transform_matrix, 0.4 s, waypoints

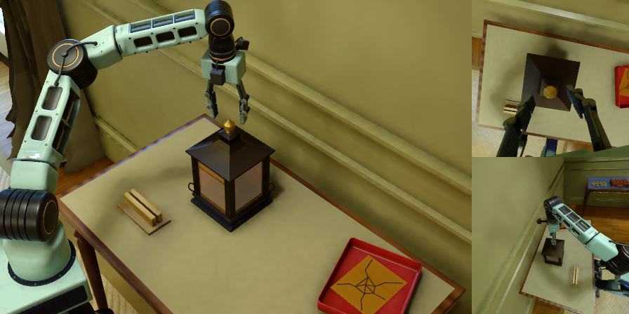R 587 125 338, 7 2 -100, 63 -78 3, 70. Base. Camera 0 -966 1285, 36 65 -66, 87 -50 -2
matrix: 0.774 0.630 0.068 0.587 0.630 -0.776 0.016 0.125 0.063 0.031 -0.998 0.338; gripper: 0.070
base: 0.000 0.000 0.000

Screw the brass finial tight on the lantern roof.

matrix: 0.722 0.606 0.335 0.561 0.618 -0.782 0.081 0.120 0.311 0.149 -0.939 0.373
